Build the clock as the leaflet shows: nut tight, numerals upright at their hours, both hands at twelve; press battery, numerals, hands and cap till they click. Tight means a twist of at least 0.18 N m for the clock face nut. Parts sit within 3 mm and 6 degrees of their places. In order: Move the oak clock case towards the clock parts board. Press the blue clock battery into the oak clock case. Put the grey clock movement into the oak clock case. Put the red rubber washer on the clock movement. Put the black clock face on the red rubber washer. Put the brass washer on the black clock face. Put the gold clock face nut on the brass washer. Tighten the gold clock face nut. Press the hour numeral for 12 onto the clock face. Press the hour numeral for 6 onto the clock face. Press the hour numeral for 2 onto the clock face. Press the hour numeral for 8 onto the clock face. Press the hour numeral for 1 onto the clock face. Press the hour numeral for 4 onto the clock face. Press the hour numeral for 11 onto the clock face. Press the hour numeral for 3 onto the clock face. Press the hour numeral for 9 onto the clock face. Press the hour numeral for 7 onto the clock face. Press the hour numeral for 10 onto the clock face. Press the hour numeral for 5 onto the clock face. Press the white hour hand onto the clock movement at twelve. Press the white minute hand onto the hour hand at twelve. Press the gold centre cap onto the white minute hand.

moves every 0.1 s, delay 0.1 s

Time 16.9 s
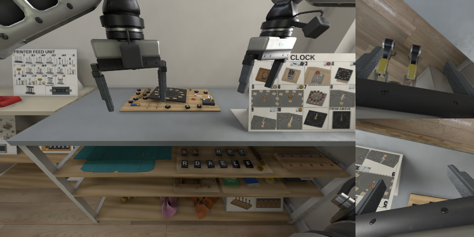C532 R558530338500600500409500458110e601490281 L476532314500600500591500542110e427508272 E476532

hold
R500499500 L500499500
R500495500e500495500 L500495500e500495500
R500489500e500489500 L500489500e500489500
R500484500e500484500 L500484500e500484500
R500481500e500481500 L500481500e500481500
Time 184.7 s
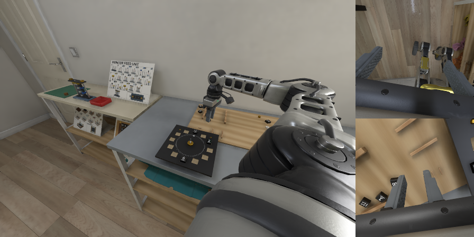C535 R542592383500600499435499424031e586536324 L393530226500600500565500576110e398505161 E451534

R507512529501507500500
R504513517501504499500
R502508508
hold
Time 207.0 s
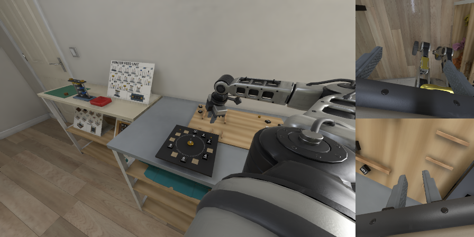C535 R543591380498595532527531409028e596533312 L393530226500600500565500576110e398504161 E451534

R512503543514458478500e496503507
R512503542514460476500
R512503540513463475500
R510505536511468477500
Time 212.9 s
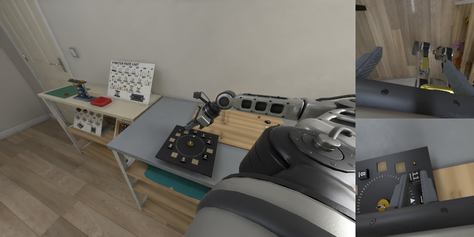C535 R510589360440577523536500593021e600539304 L393531226500600500565500576110e398505161 E451534

R500500500500500500500
hold
R500501500
R500506500
R500511500
R500512500
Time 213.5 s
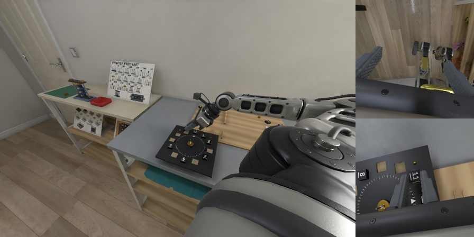C535 R510591360440577523537501593021e600539305 L393531226500600500565500576110e398505161 E451534

R500509500
R500508500
R500506500
R501505500500501500500
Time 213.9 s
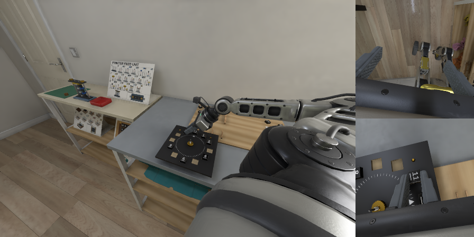C535 R510595360440577523537500593021e600538306 L393531226500600500565500576110e398505161 E451534

R500504500
hold
hold
R500502500
R500500500e500503500
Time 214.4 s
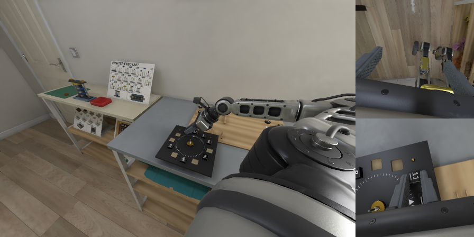C535 R510595360440576524537500593021e600538305 L393531226500600500565500576110e398505161 E451534

hold
hold
hold
hold
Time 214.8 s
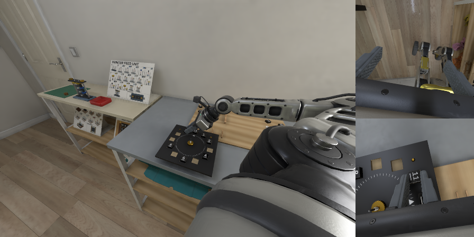C535 R510594360440577524537500593021e600538305 L393530226500600500565500576110e398504161 E451534

R500500500500500500515
R500500500500500500507
hold
hold
hold
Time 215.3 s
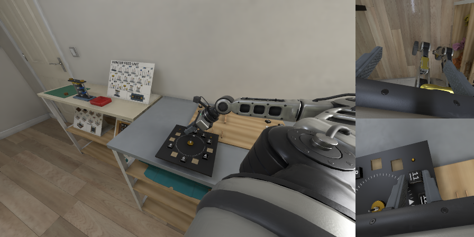C535 R510594360440577524537500593028e600538305 L393530226500600500565500576110e398504161 E451534

hold
R501491500
R504482499500498499500
R521482496502491494500
R541487493504484490503e511505475
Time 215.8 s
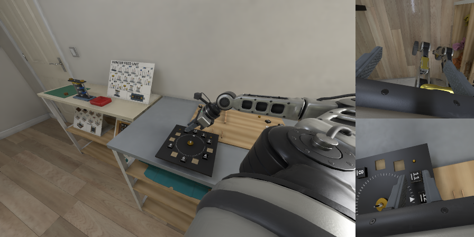C535 R512589360441578522534499594028e601538304 L393530226500600500565500576110e398504161 E451534

R557495490505477487500e512505470
R565502488505472486500e510501472
R568505487504470486500e507500477
R569506487503469487500e505500481
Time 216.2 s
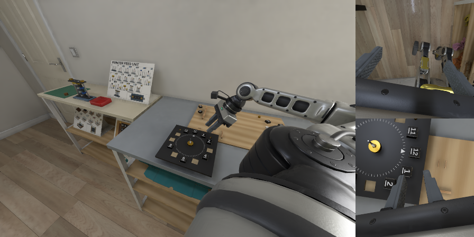C535 R537588355451587509498488599031e605539293 L393530226500600500565500576110e398504161 E451534

R569506487502469488500e504495485
R569506487501469490500e502494491
R570506487499468491500e501496495
R570506487498467492500
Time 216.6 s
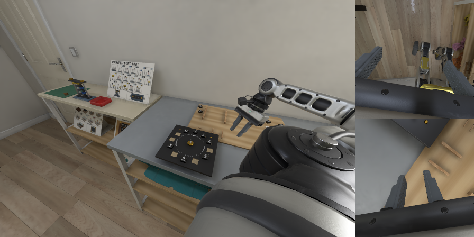C535 R567590350465593492451489587031e607539285 L393530226500600500565500576110e398505161 E451534

R569507487497467494500
R566506487496469495500
R556507488496474497500e498486508
R545508490496479498500e498486508
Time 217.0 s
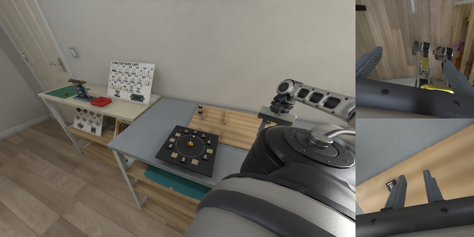C535 R596593344480595475417496555031e607536285 L393531226500600500565500576110e398505161 E451534

R530510492497485498500e499496507
R518511493498491498500e500501503
R508509496499496499500e499500501
hold
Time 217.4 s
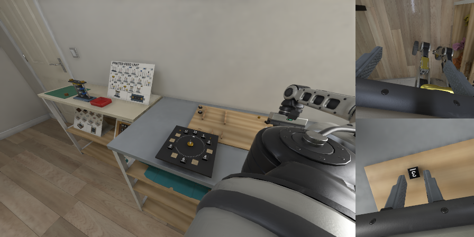C535 R608597341487594468407500538031e607533288 L393531226500600500565500576110e398505161 E451534

hold
hold
hold
hold
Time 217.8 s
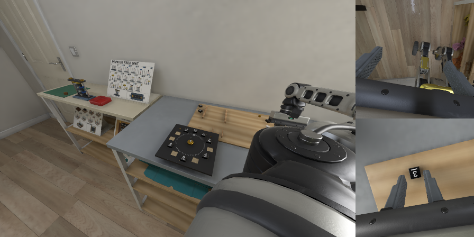C535 R608595341487594468407500538031e607531288 L393529226500600500565500576110e398504161 E451534

R499506498e500496500 Le499496498
R499512496
R498513496
R498511497
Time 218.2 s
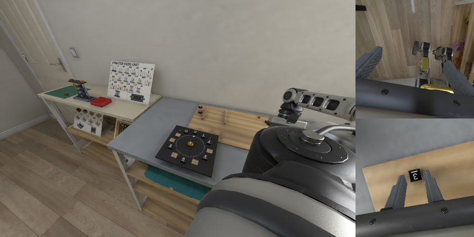C535 R607601340487594468407500538031e607532288 L393531226500600500565500576110e398505161 E451534

R499506498
hold
hold
R500500500500500500469
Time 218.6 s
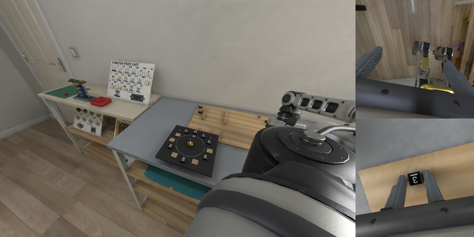C535 R607603339487594468407500538031e607533287 L393531226500600500565500576110e398505161 E451534

hold
hold
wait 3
R499492500
R494484499
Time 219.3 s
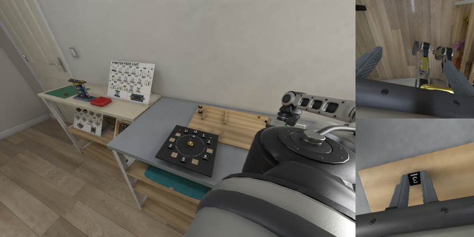C535 R607603339487594468407500538021e607533287 L393531226500600500565500576110e398505161 E451534

R479481498
R463482496
R450486495
R442489494e500500500
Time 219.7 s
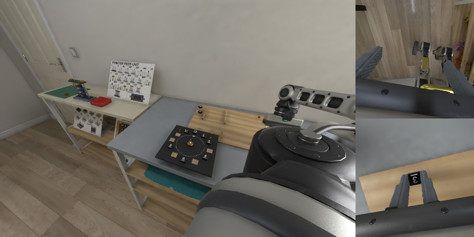C535 R598595338487594468407500537021e607530285 L393531226500600500565500576110e398505161 E451534

R439491494e499503506
R438493494e498501511
R437493494e496502518
R438493494e493503525
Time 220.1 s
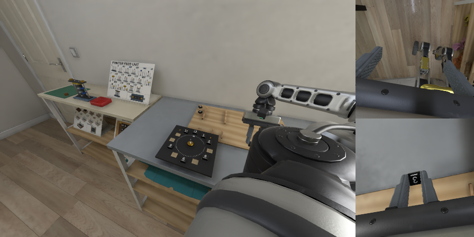C535 R572591335488594468407501537021e607530287 L393531226500600500565500576110e398505161 E451534

R439493494e491504529
R441494494
R450496495
R460500496
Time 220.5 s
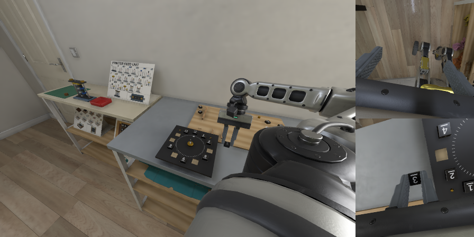C535 R545589332488594468407501537021e603531299 L393531226500600500565500576110e398505161 E451534

R473505498
R484508499
R493506499
hold
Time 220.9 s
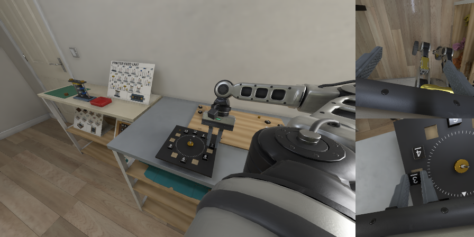C535 R533590331487594468407500538021e599531308 L393531226500600500565500576110e398505161 E451534

hold
hold
R500505501
R500511501
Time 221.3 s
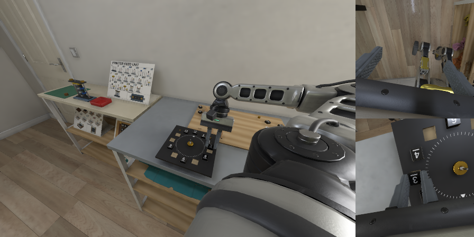C535 R532591331487594468407500538021e599531308 L393531226500600500565500576110e398505161 E451534

R500512500
R500509500
R500508500
R500507500
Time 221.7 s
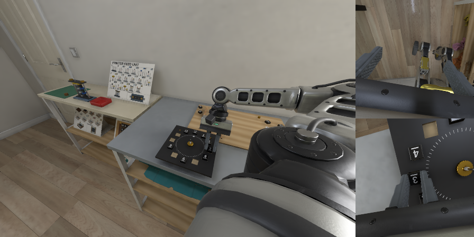C535 R532596331487594468407500538021e598531309 L393531226500600500565500576110e398505161 E451534

hold
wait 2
R500502501
R500500501
hold
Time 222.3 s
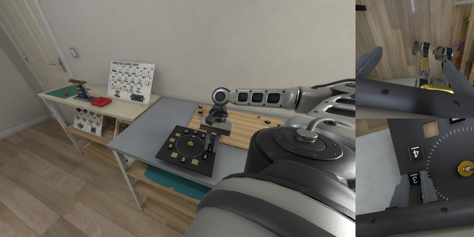C535 R532596331487594468407500537021e598531309 L393531226500600500565500576110e398505161 E451534

hold
hold
R500500500500500500515
R500500500500500500507
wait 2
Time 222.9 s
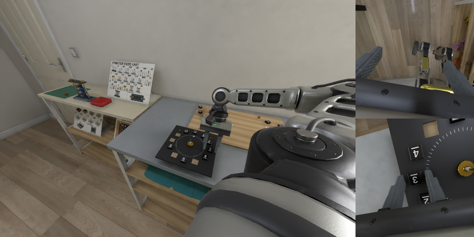C535 R532596331487594468407500537035e598531309 L393531226500600500565500576110e398505161 E451534

hold
hold
R500490500
R500482503501497501500e500504499
R501482514506485504500e499506502
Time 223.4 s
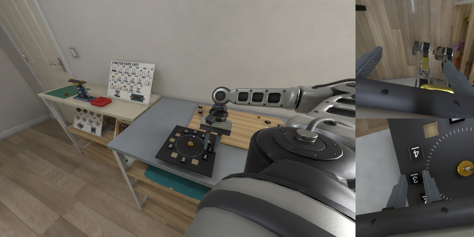C535 R532594331487594468407500538028e598531309 L393531226500600500565500576110e398505161 E451534

R503487527512473508503
R503493537516464509500
R503499541517458509500
R503502543518455507500
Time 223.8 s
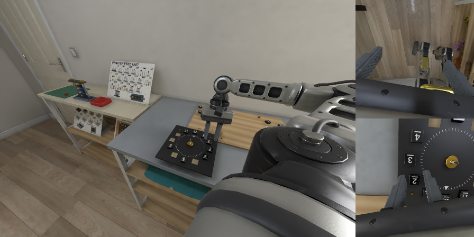C535 R533588342487597479401487501031e597533310 L393531226500600500565500576110e398505161 E451534

R504503543519455505500
R505503543519455503500e495505509
R504503543519455501500
R503503543519454498500
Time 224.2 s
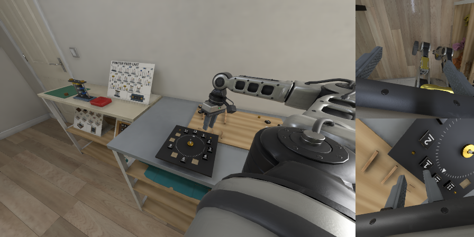C535 R535589361487599497425488435031e595534314 L393531226500600500565500576110e398505161 E451534

R504503543519454496500
R504503543519455494500
R504503543519456492500
R504503543519456490500
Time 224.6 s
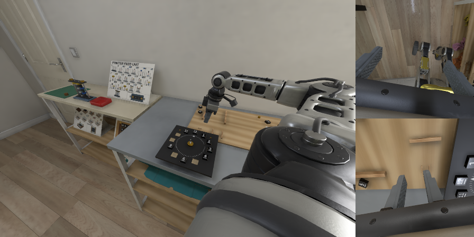C535 R536590377487598514476510404031e592534318 L393531226500600500565500576110e398505161 E451534

R504503543519456488500
R504503542519457485500
R504502543519458483500
R504502543518459481500
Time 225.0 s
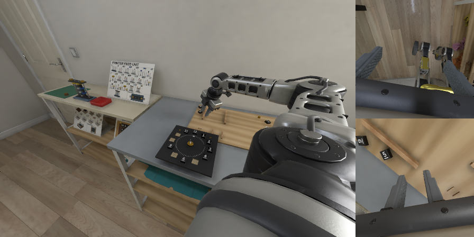C535 R538591399487593535551536422031e588534322 L393531226500600500565500576110e398505161 E451534

R504502542518460479500
R503503541518462479500
R503504540517465479500
R503505536515471480500
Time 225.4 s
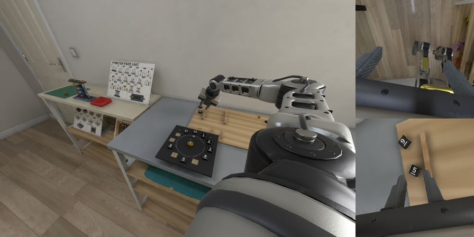C535 R539592417488585552593528476031e582535327 L393531226500600500565500576110e398505161 E451534

R502507531512476482500
R500508525508484487500
R499509518505491493500
R500506509503496497500
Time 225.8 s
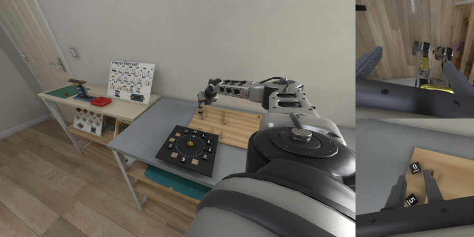C535 R540595431488578562599503515031e575537333 L393531226500600500565500576110e398505161 E451534

hold
R500500500
hold
R499501501
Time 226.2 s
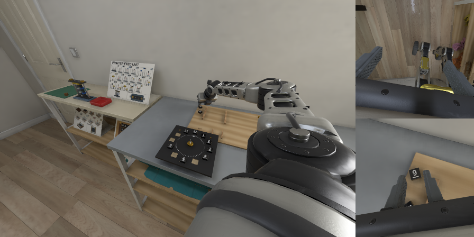C535 R540596433488577563598500519031e574538334 L393531226500600500565500576110e398505161 E451534

R499506505
R498512509500501500500
R498513510e486502508
R498511509
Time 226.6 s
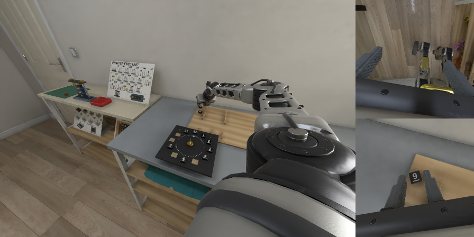C535 R539600436489577563598500518031e571539335 L393531226500600500565500576110e398505161 E451534

R499504506
hold
R501500500
R500500500500500500469
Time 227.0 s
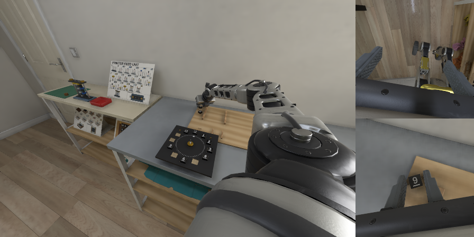C535 R539602438489577563598500518031e567540337 L393531226500600500565500576110e398505161 E451534

R500500500
hold
hold
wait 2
R499491498500501500500
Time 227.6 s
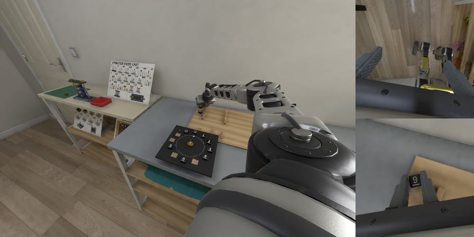C535 R539602438489577563598500518021e567540337 L393531226500600500565500576110e398505161 E451534

R496483493
R488481477499504500500
R479484460498507500500
R473487449499509500500
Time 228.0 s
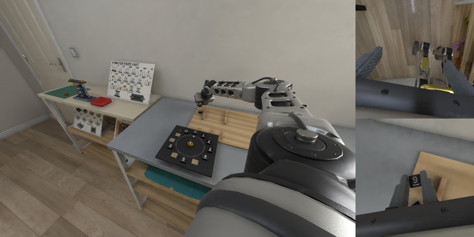C535 R535596431492577563599500513021e572538335 L393531226500600500565500576110e398505161 E451534

R470491443499511500500
R469493440499511500500
R469495439498511500500
R468495439498511500500
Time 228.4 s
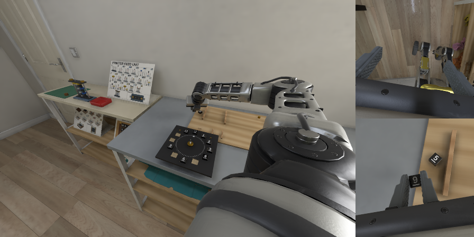C535 R523591406501578563600500498021e579536330 L393531226500600500565500576110e398505161 E451534

R468495439499511500500
R468495439500511499500
R468496439500511499500e470502519 Le500500501
R468496440500511499500e461501522
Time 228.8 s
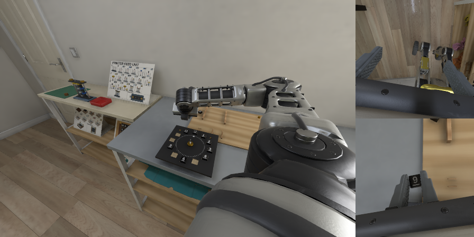C535 R509589379512578562598500481021e575536333 L393531226500600500565500576110e398505161 E451534

R470495442500511499500
R474498448500510499500
R478502457500508499500
R485507470500505499500
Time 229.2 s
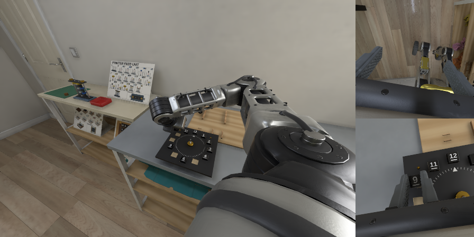C535 R497587356521577561594500467021e557537342 L393531226500600500565500576110e398505161 E451534

R491510482500503500500e480501505
R496507492e490497502
R498502497499500500500
hold
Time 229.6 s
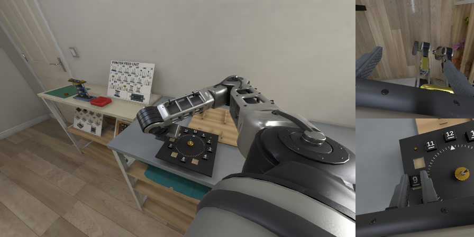C535 R493589349524576560593500463021e546538344 L393531226500600500565500576110e398505161 E451534

hold
R500506500
R501511500
R501511500
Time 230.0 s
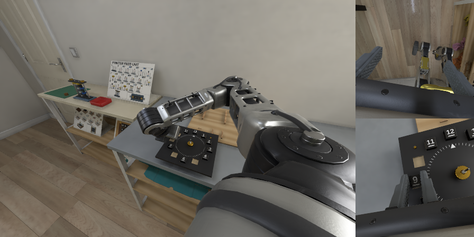C535 R493591349524577560593500463021e546538344 L393531226500600500565500576110e398505161 E451534

R500510500
R499508500
R500507500
hold
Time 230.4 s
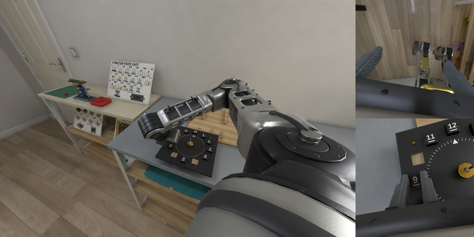C535 R493595349524577560593500463021e546540344 L393531226500600500565500576110e398505161 E451534

hold
hold
R500502500
R500500501
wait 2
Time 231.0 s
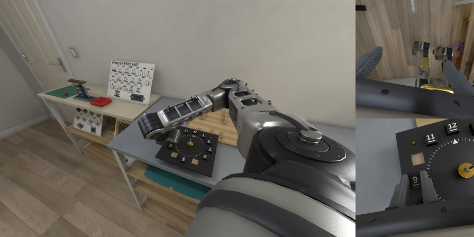C535 R493595349524576560593500463021e545540344 L393531226500600500565500576110e398505161 E451534

hold
R500500500500500500514
R500500500500500500507
R500500500
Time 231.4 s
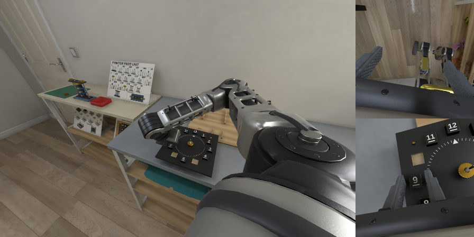C535 R493595349524576560593500463033e546540344 L393531226500600500565500576110e398505161 E451534

hold
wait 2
R500491500
R502482501500502501500
R513479503503511510500
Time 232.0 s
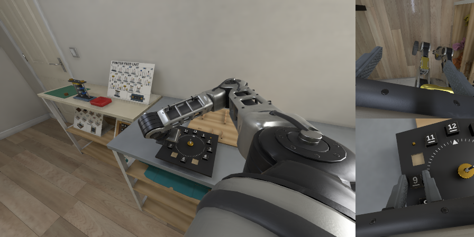C535 R493593349524577560593500463028e546540344 L393531226500600500565500576110e398505161 E451534

R525482507506522519503
R535489509508530525500
R539496510509535529500
R540500511509537531500
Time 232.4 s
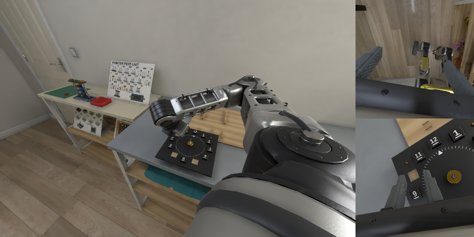C535 R503586351522578559575526439031e560537340 L393531226500600500565500576110e398505161 E451534

R540501511508537531500
R541502511508537530500
R540502511507537530500
R540503510506537530500e541496456
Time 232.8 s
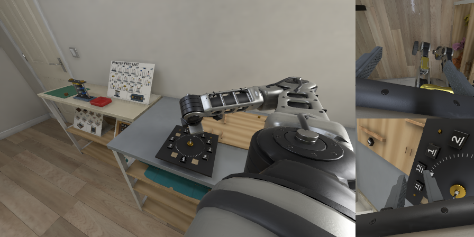C535 R521586356518580558512557419031e583535327 L393531226500600500565500576110e398505161 E451534

R541503510506538530500e537501454
R540502511506538530500
R540502511506538530500
R541503510505538529500
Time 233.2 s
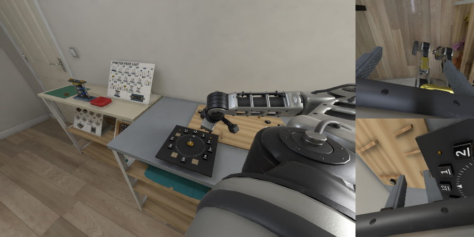C535 R539587361513581557442553438031e599534307 L393531226500600500565500576110e398505161 E451534

R540502511504538529500e515515459
R540502511503538529500e510519464
R540502511503539529500e507522467
R541502510503539529500e503523471
